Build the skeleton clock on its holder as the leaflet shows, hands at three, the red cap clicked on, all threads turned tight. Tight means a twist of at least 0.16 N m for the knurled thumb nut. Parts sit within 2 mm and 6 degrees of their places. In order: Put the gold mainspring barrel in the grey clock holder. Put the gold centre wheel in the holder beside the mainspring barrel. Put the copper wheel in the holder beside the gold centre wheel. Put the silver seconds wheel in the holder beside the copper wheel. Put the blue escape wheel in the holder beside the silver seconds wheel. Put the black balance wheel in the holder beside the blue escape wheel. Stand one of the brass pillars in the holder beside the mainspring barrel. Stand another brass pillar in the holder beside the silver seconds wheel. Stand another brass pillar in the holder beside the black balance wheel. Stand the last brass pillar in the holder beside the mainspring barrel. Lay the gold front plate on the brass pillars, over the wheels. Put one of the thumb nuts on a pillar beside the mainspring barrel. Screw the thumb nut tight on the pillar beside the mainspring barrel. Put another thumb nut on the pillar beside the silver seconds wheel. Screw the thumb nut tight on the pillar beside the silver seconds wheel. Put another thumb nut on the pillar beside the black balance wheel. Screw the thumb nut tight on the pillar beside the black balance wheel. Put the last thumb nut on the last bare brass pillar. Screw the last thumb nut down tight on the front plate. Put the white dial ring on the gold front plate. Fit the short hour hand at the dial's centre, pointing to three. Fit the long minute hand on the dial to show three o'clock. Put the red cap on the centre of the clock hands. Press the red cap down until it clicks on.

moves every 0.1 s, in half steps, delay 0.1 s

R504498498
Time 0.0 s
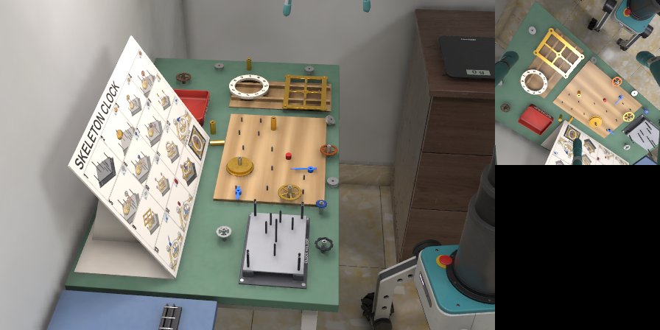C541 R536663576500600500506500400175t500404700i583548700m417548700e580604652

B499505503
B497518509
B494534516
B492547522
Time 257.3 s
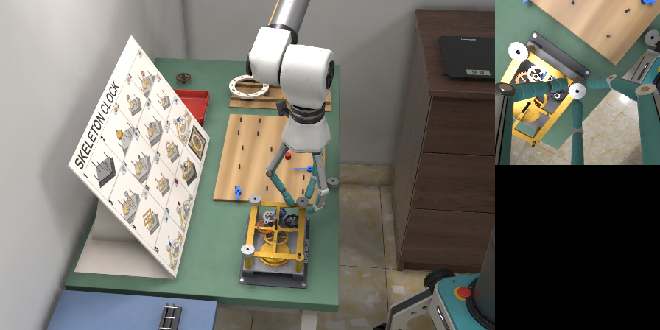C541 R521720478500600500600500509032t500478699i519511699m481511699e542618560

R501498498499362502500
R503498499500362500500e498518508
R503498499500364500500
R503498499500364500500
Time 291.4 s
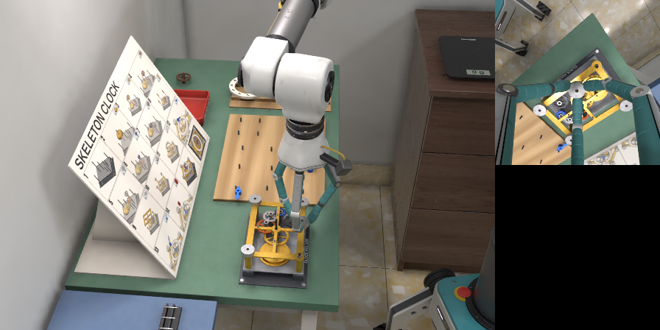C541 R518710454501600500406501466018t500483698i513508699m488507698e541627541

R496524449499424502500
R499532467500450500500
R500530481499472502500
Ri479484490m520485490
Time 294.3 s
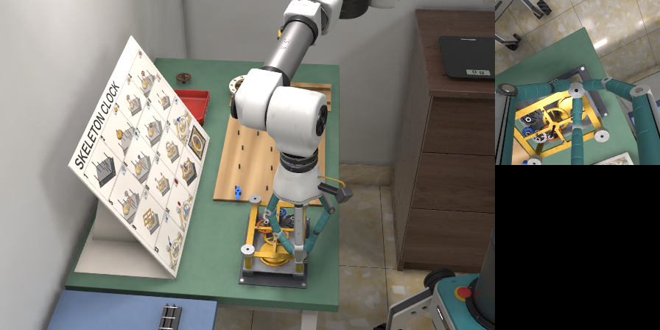C541 R516719446502600497406501465018t500483698i513507698m488507698e542634532

R506500501500648500500
R507500500500650500500
R507498500500650500500e502484497
R507498500500650500500
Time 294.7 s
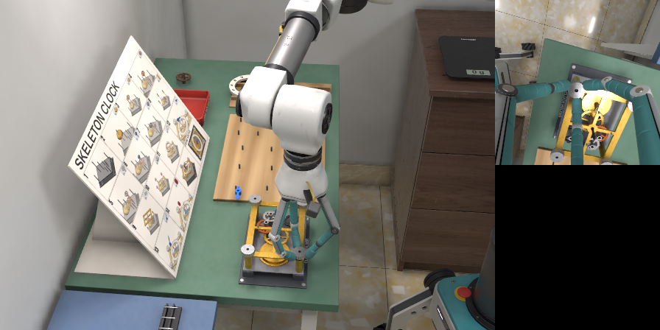C541 R517719446500600497411501546018t500483698i513507698m488506698e542633533

R507498497500650500500
R507500497500650500500
R505500496500650500500
R505500496502648501500
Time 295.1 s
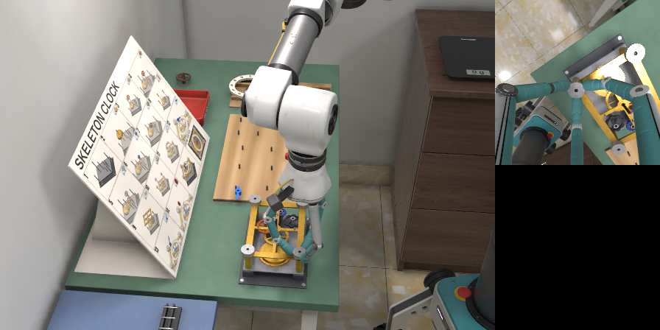C541 R517719446498600498475501597018t500482698i513506698m488506698e543630532

R503500495502648501500e508486479
R503500495502648501500
R503498495499650502500
R501500494499650502500
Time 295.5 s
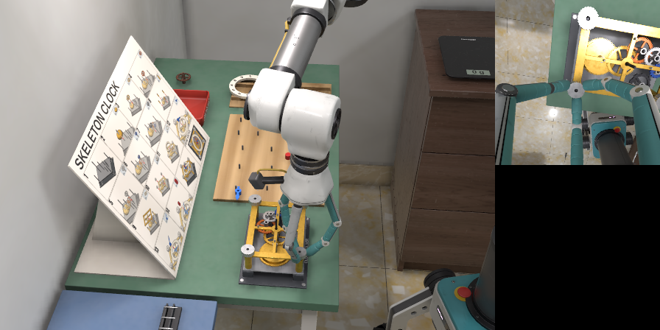C541 R518719446497600501555501584018t500482698i513506698m488506698e544627529

R500500496500650500500
R500500496500650500500
R498500496502650501500
R498500496502650501500
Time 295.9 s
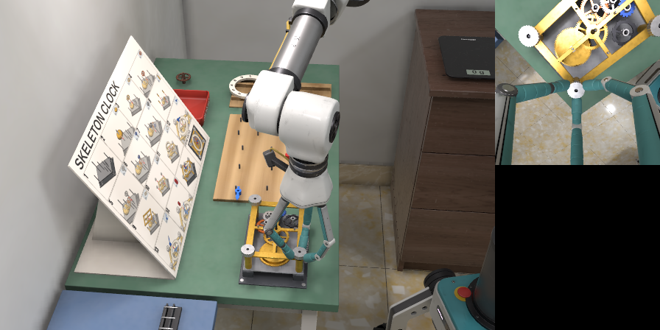C541 R518719445499600503599501515018t500482698i513506698m488506698e545626526

R498500499502650501500e505494484
R498500499500650500500
R497500501500648500500
R497500501500648500500
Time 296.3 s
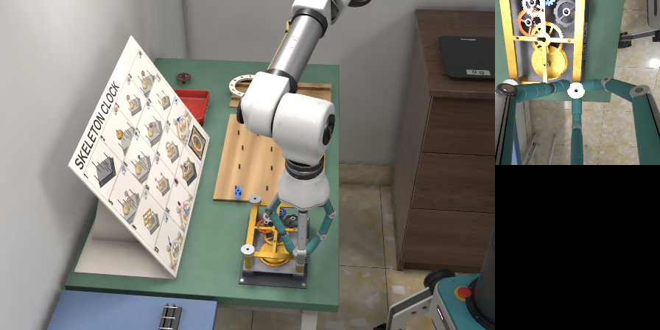C541 R517719445501600503577501436018t500482698i513506698m488506698e545624524

R499500502500648500500
R499500502500642500500
R501500503500604500500
hold
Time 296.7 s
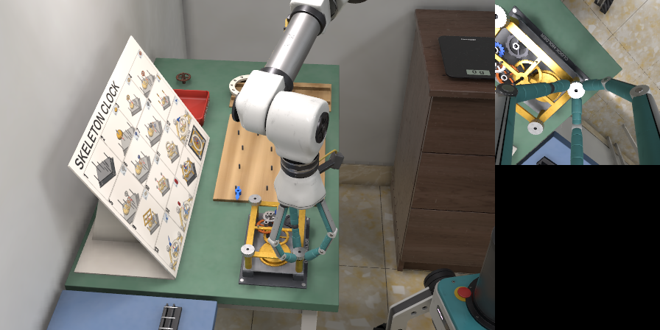C541 R517719445503600501505501400018t500482698i513506698m488506698e546623525

hold
hold
hold
hold
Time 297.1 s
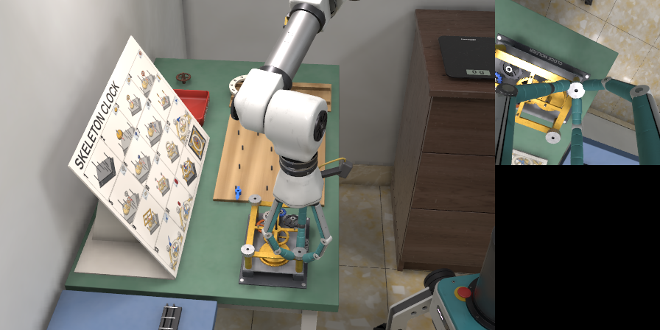C541 R517719445503600500479501402018t500482698i513506698m488506698e546622525

R505498503501494503500t500509498i490492496m509492496
R507498504500482507500t500501500i500500501m500500501
R507498504500444507500t500499500i501500500m499500500
R505500503500402504500t500498500i502500500m499500500
R503500502500370500500t500497500i502499499m499500499
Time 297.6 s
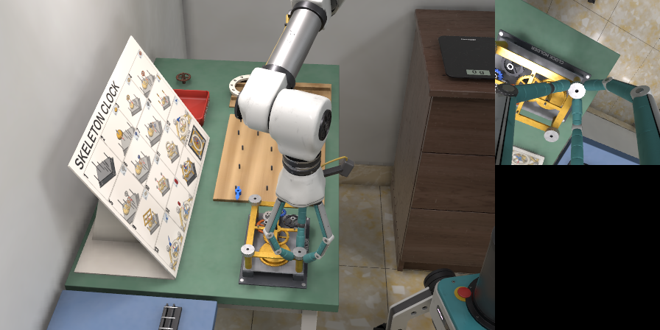C541 R517719445501600500488500401021t500482699i514509699m486507699e546621526

R503500499500358500500t500497500i501499499m499501499e496516502
R503498499500354500500t500500499i501500499
R504496498500354500500t500501500
R504498498500354500500
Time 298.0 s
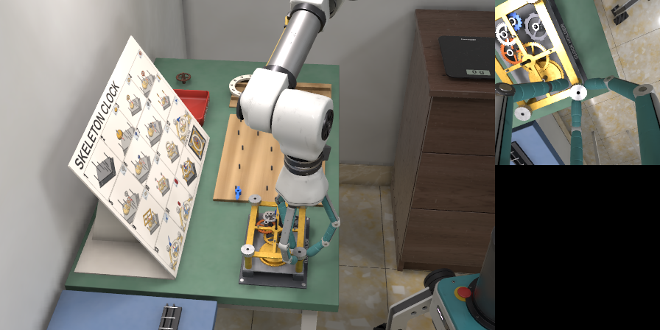C541 R517720446500600500559500419026t500479698i517509699m483508698e545623527

R503498499500354500500m501500500
R503498499500354500500t500499500i502501500m499501500
R503498499500354500500i502502501m498502501
R501498498500354500500
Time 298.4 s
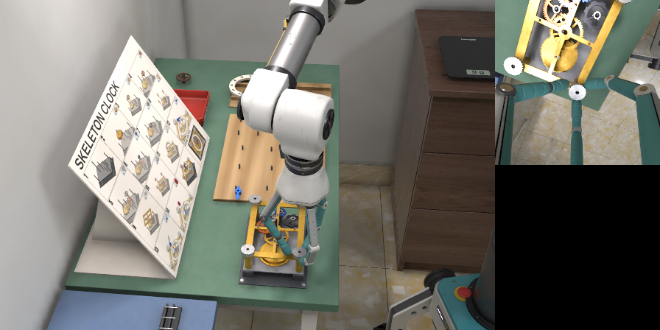C541 R517720446500600500599500488026t500480699i517509698m483508698e544626528

R501498498500354500500t500499501m498502501
R503498499500354500500t500498501
R504498498500354500500i501501500
R503498499500354500500m499501500
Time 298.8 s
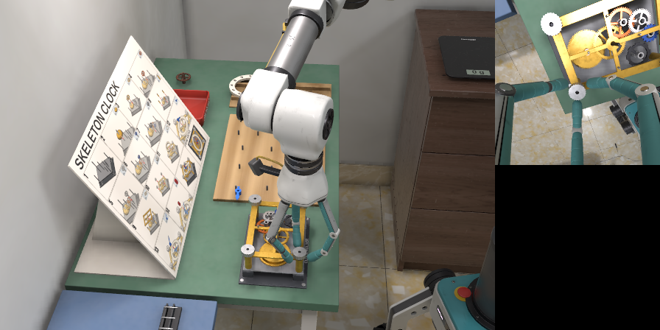C541 R517720446500600500576500565031t500478699i519510699m481510699e544628529

R504498498500354500500
R501498498500354500500e499512502
R503498499498354499500
R503498499500354500500
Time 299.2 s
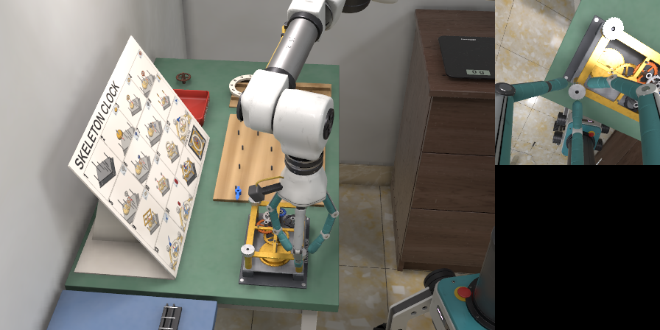C541 R517720446500600500505500600033t500477699i520511699m480511699e543631530

R503498499500354500500
R501498498500354500500
R501498498500354500500
R501498498500354500500
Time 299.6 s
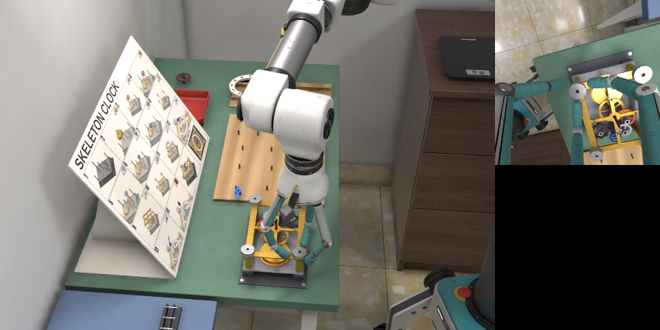C541 R517719446500600500430500571033t500477699i520511699m480511699e543632530

R503500499500354500500e500510500
R504498498500354500500
R503498499500354500500
R503498499500354500500
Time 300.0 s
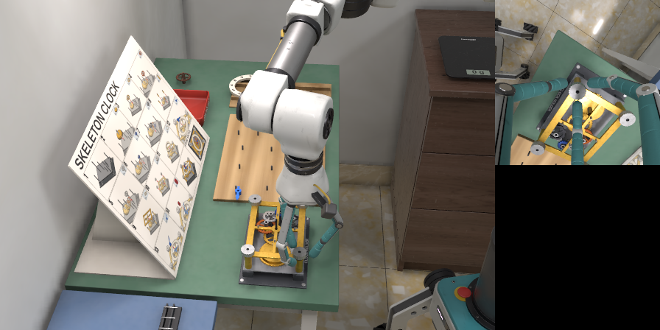C541 R517720446500600500400500497033t500477699i520511699m480511699e543634530

R503498499500362500500
R504498498500400500500
R502498497500444500500
hold
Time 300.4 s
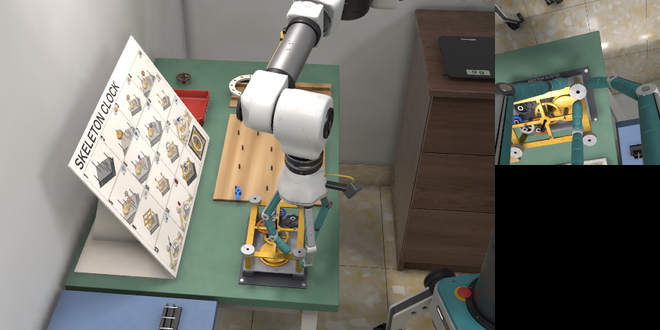C541 R517719446500600500429500429033t500477699i520511699m480511699e543635531

hold
R503498499
hold
Rt500505500i496498500m504498500
R503498499502504501500
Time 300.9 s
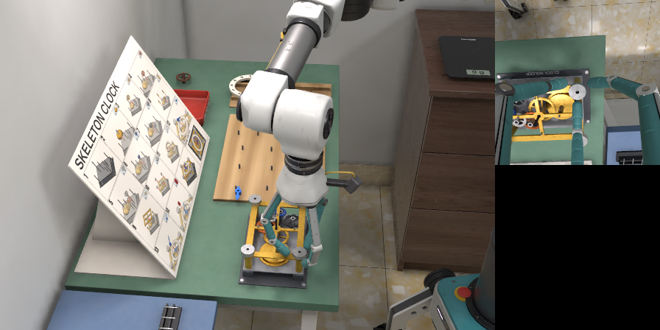C541 R517719446500600500436500423033t500477699i520511699m480511699e543635530

R503498499502506501500t500505500
R501498498502510501500t500503500i496498500m504498500
R501498498500512500500t500504499i495497499m505497499
R501498498500518500500t500513495i484491494m516491494
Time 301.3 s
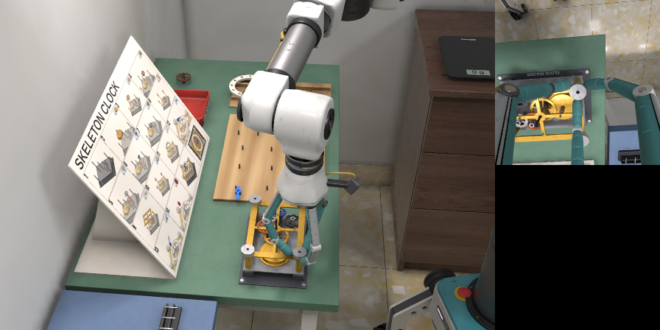C541 R517719446500600500434500425023t500483700i516509699m484509699e543635530

R503498499500542500500t500518493i479488491m520488491
R503498499500580500500t500515495i481490493m517490493e501494498
R501496498500614500500t500513496i482492494m515489494
R501496498500632500500i481493493
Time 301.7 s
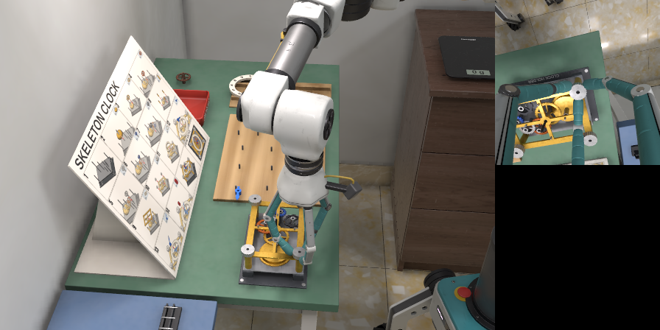C541 R517720446500600500420500440018t500485698i515507699m487509699e543635530

R501498498500640500500t500512496
R503498499500642500500i482494494
R503498499500644500500i483494494m514490494
R502498501502644501500t500512496
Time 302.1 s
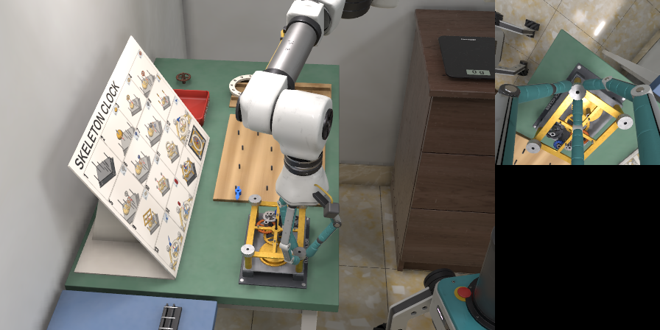C541 R517720445501600500401501511019t500485698i514507699m487508699e543634530

R502498501502644501500
R502498501502644501500t500513496i482493493m516489493e502488497
R502498501500644500500t500515495i479492492m518487492
R503498499500644500500t500517494i477490491m521486491
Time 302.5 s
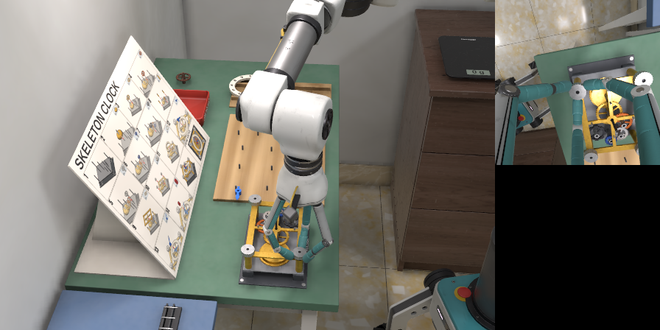C541 R517720445501600500440500580019t500485698i514507699m486508699e543632530

R503498499500642500500t500518494i476490490m522486490
R503498499502642501500
R503498499502642501500
R504498500502644501500t500517494i477491491
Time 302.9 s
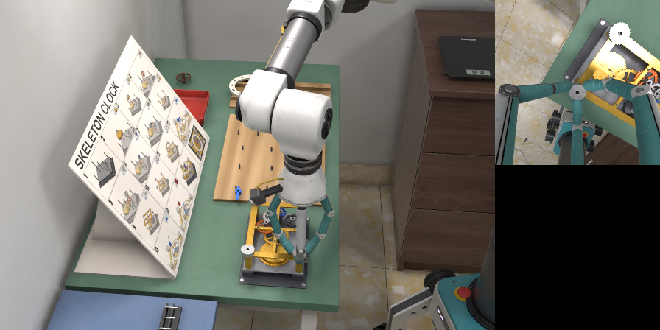C541 R517720445501600499515501599018t500485698i514507698m486508699e543630530

R504498500500644500500t500511497i485495495m514490494
R504498500500644500500e503484495
R503498499500644500500t500512496i483494494m515490494
R503498499502644501500t500515495i481493493m518489493
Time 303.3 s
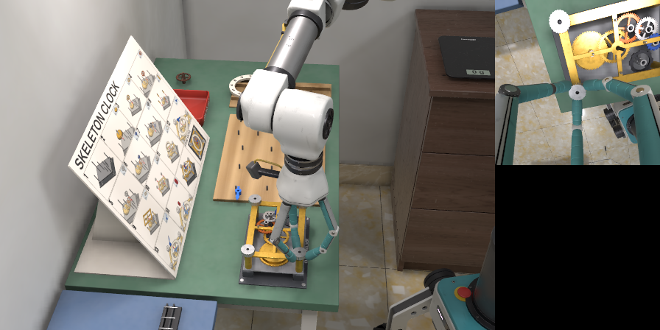C541 R517720446500600499582500557019t500484699i514507699m486507699e543628530

R504498498502644501500t500511496i486495495m515491494
R504498498500642500500i486494495
R504498498500642500500
R503498499500644500500t500512497i485494495m516491494
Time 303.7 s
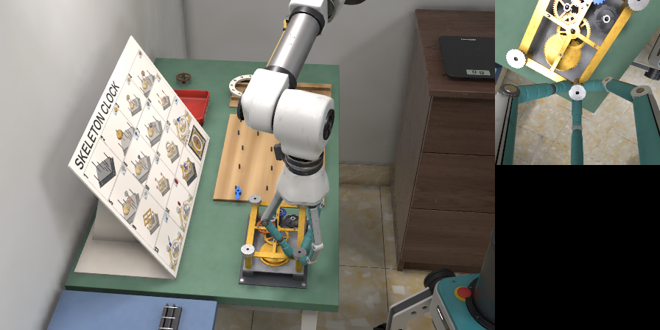C541 R517720446500600500598500480019t500485698i513508699m486508699e544625528

R501498498500644500500t500512496i484493494m517490493
R501498498502644501500
R501498498502644501500m516490493
R501498498502644501500
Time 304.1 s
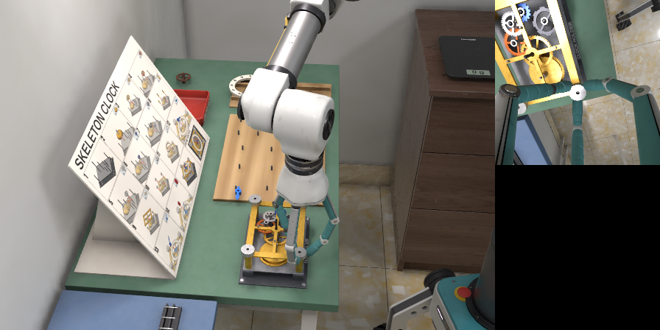C541 R517720446500600500554500416019t500485698i514508699m486508699e545623527

R501498498500620500500t500511497
R501498498500576500500e506488494
Rt500512496i481493493m517488493
Ri483494494m515489494
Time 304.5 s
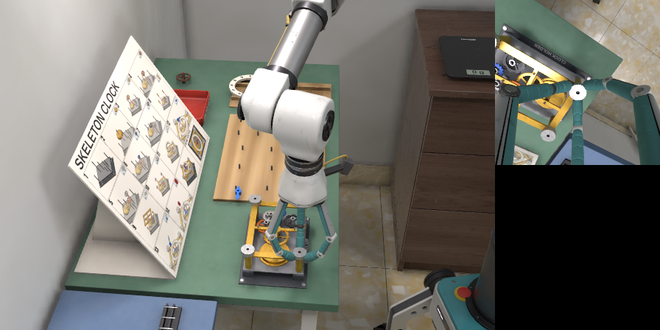C541 R517720446500600500488500401019t500485699i514508699m486508699e546621526

Ri482493493m516489493
Rt500514495i480492492m519488492
Rt500511496i484493494m515490494
R501498498499494502500t500504499i495498498m505497498
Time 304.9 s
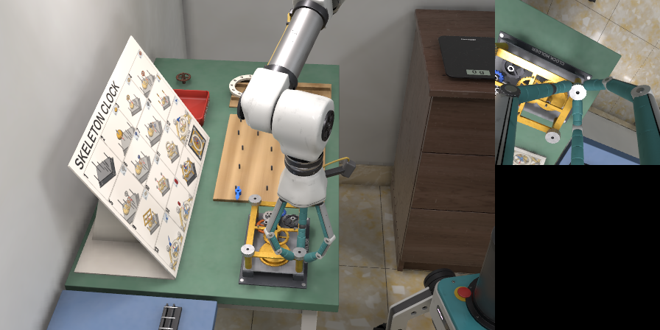C541 R517720446500600500483500401018t500485698i514508699m486508699e546620526

R501496498499482502500t500499500i501500500m499500500
R501496498499444502500t500499500i501501500m499501500
R501496498500404500500t500498500i501501500m498501500
R502498497500374500500t500498500i501501500m498501500
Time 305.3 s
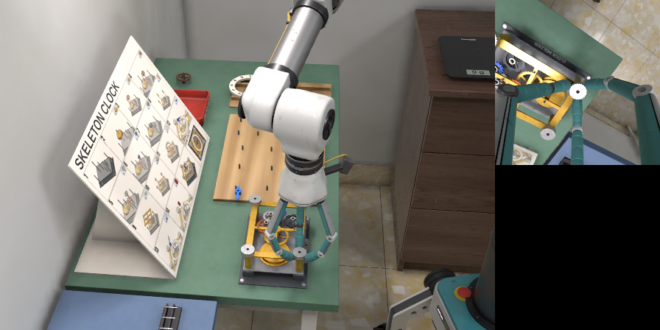C541 R517719446500600500500500400023t500482699i516509699m485508699e546620526

R504498498500360500500t500497500i502501500m497502500
R504498498500356500500t500498500i502501500
R503498499500354500500t500498500
R503500499500354500500i501501500m499501500
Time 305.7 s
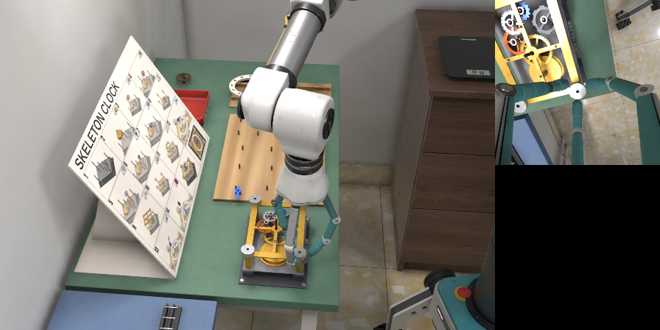C541 R517719445500600499570500428028t500480699i518510699m482510699e545623528

R503498499500354500500t500498500i501501500
R503500499502354501500m499501501
R501498498500354500500
R501498498500354500500i501500501
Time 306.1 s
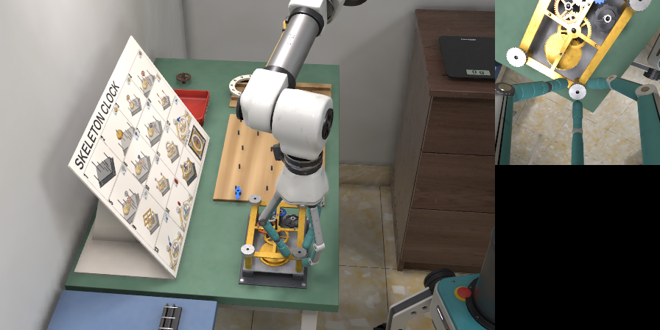C541 R517720446500600500600500502032t500478699i519511699m481511699e544626529

R503498499500354500500t500499501
R503498499499354502500
R504498498499354502500e498510499
R504498498500354500500
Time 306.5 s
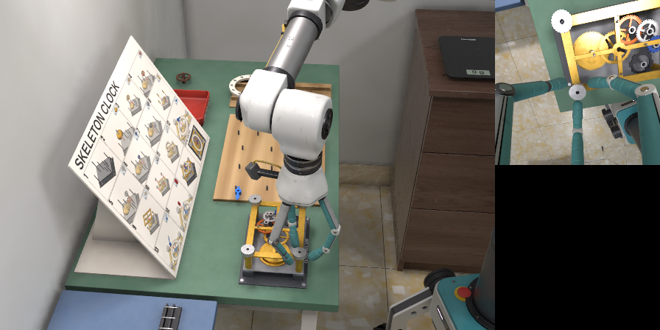C541 R517720446500600500567500574033t500477700i520511700m481512700e543629529

R504498498500354500500
R503498499500354500500
R501498498500354500500
R501498498500354500500
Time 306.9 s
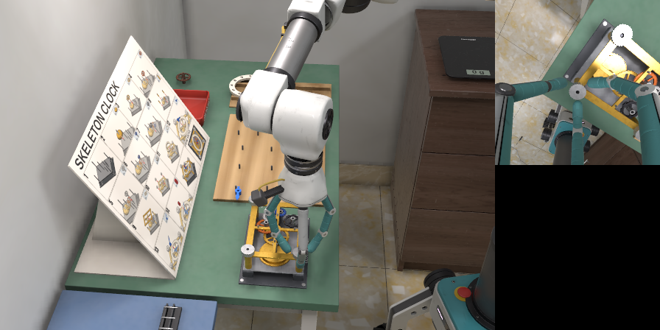C541 R517720445500600500491500600033t500477700i520511700m481512700e543631529

R501498498500354500500
R503498499500354500500
R503498499500354500500
R503498499500354500500
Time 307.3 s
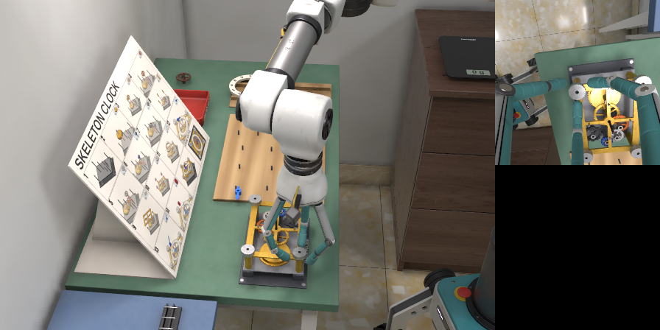C541 R517719445500600500421500561033t500477700i520511700m481512700e543633530

R504498498500354500500
R504498498500354500500e501502498
R503498499500354500500
R501498498500354500500
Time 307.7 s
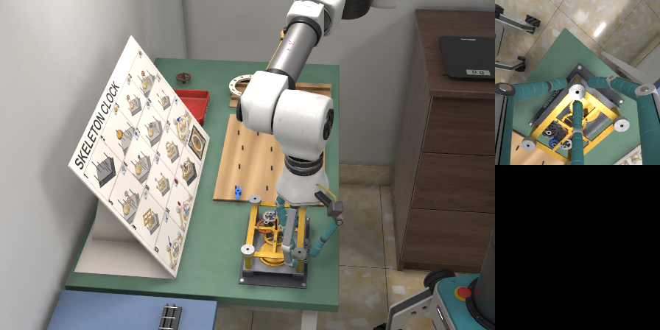C541 R517720445500600500401500484033t500477700i520511700m481512700e543634530

R503498499500362500500
R501500498500400500500
R503498499500444500500
hold
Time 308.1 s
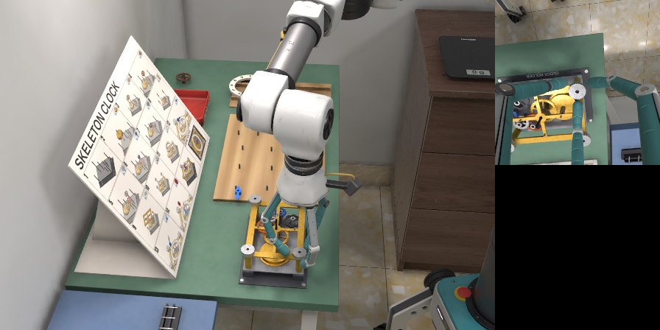C541 R517720445500600500435500424033t500477700i520511700m481512700e543634530

hold
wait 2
R501498498500502500500t500506500i495497500m505497500
R501498498500506500500
R501498498500508500500t500506500i495497500
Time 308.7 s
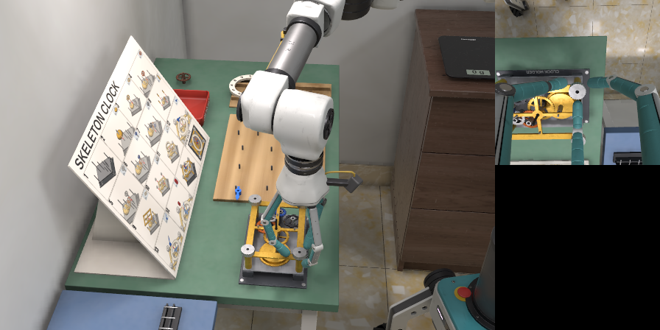C541 R517719445500600500439500421031t500478700i519511700m481511700e543635530

R503498499502512501500t500504498i495497498m504497498
R503498499502516501500t500509497i489494496m510494496
R503498499500526500500
R501498498500560500500t500510497i487493495m511493496
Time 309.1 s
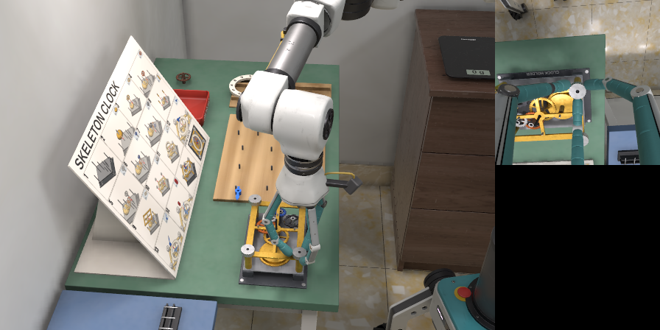C541 R517720446500600500434500425021t500483699i514508699m486508699e543635530

R501498498500598500500t500512496i484491494m514492495
R502498497500626500500
R502498497501638503500
R502498497501642503500
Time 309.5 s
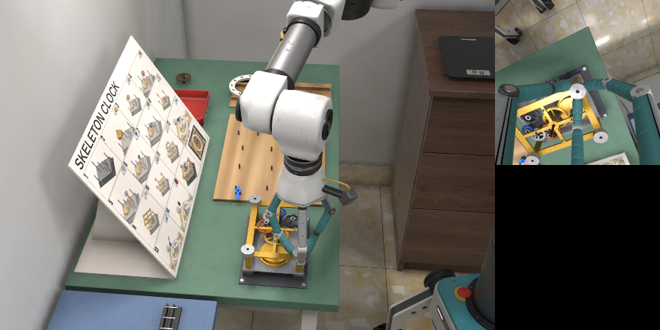C541 R517720446501600500408501460019t500484699i514508699m487507699e543634530

R501498498502644501500t500513496i483490493m516492494
R501498498500644500500t500515495i481489492m518491493e501490498
R501498498500644500500
R501498498499644502500
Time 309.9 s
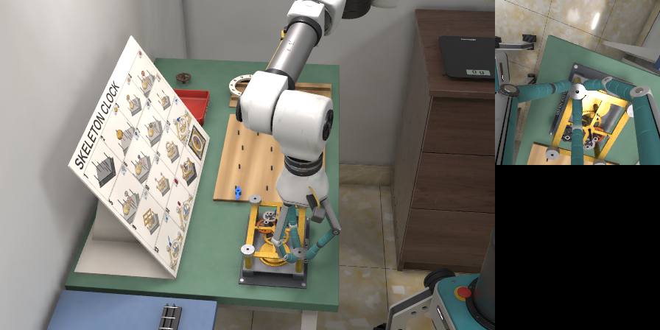C541 R517720446501600501408500538019t500484699i514508699m487507699e543633529

R501498498501644503500
R501498498499644502500
R501498498500646500500i481488491m519490492
R501498498500646500500
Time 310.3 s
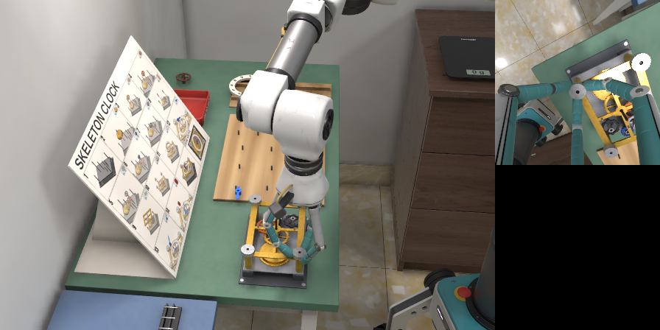C541 R517720445500600500464500593018t500484699i513508699m487507699e543631529

R501498498500644500500
R501498498502644501500t500515495i480487491m520490492
R501498498502644501500t500516495i479487491m521490492
R500498500502644501500m521489491e504486493
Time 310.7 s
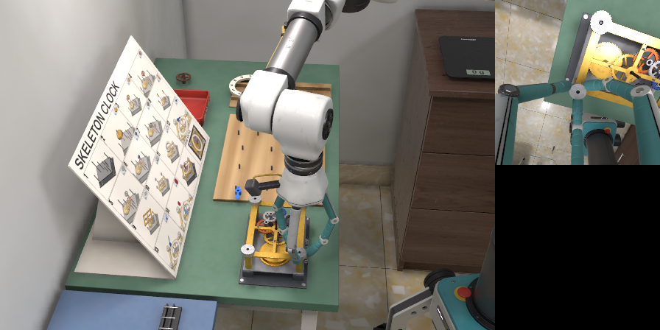C541 R517720445500600499543500590018t500484699i514508699m487508699e543630529

R500498500500644500500
R502498501500644500500
R502498501500644500500t500514495i480487491m520489492
R502498501502644501500
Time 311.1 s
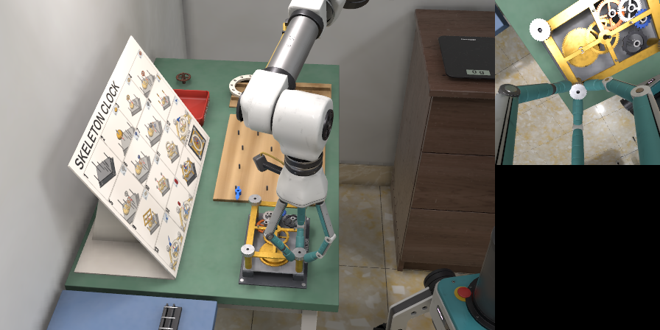C541 R517720445500600499595500531018t500485699i514508699m487508699e544628529

R503498499502644501500
R503498499502646501500
R503498499500646500500i479487491m520490492
R503498499500644500500e506480490
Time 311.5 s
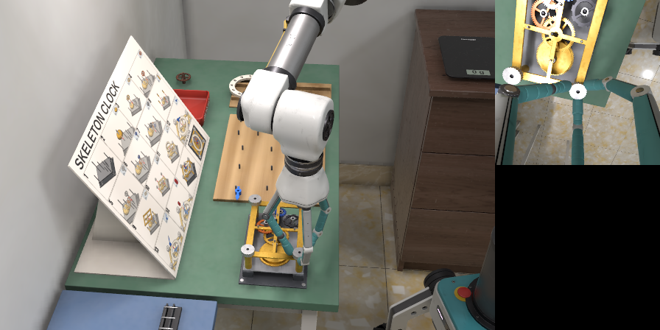C541 R517720445500600500588500453018t500485699i514508699m487508699e544625528

R503498499500644500500
R503498499500644500500
R503498499500638500500
R503498499500600500500t500515495i478488491
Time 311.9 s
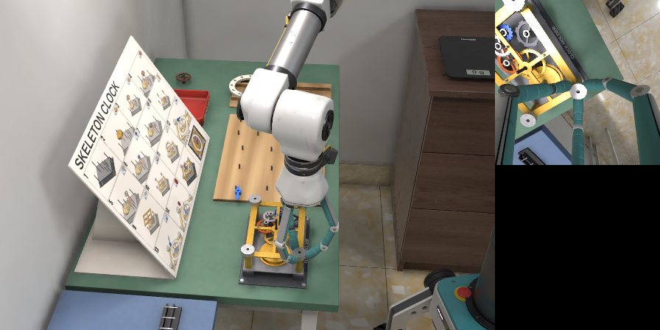C541 R517720445500600500526500404018t500485699i514507699m488508699e545622527

hold
hold
hold
hold
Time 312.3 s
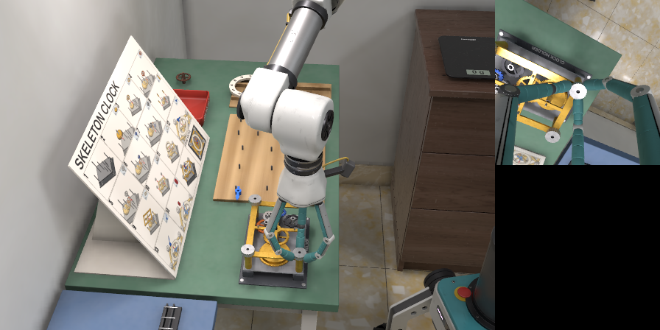C541 R517720446500600500483500401018t500485699i514508699m488508699e546620526

hold
R504498498500494500500t500507498i489494496m510494496
R505498496500482500500t500501500i500500501m500500501
R505496496500444500500t500499500i501500500m499501500
R504498498502404501500t500499500i502501500m499501500
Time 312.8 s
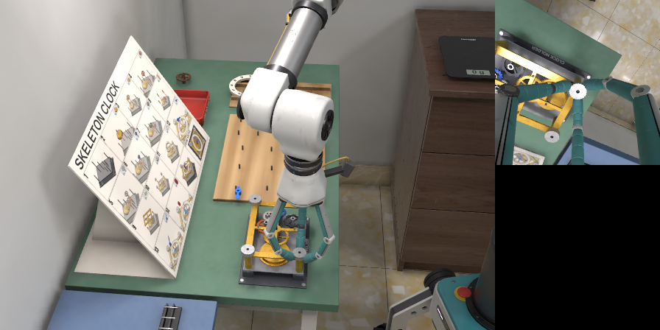C541 R517720446500600500486500401020t500484699i514508699m487508699e546620526

R504498498500372500500t500498499i502501499m500502499
R501498498500358500500t500498500i503501500m499502500
R501498498500354500500t500497500i503501500m498502500
R501498498500354500500t500498500i502501500m498501500
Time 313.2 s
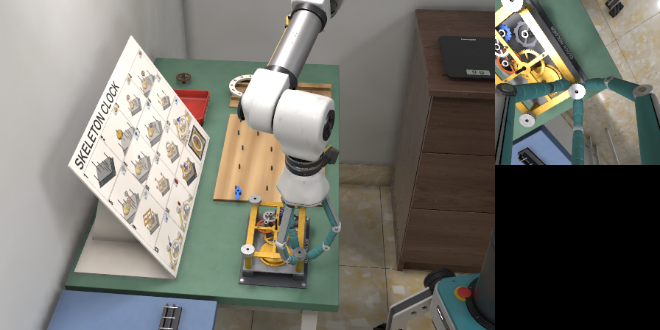C541 R517720445500600500545500411025t500481699i517509699m485510699e545623527

R501498498500354500500m498501500
R503498499500352500500t500499500i501501500m498501500
R503498499500352500500m498500500
R503498499499352502500i501501500m498500500
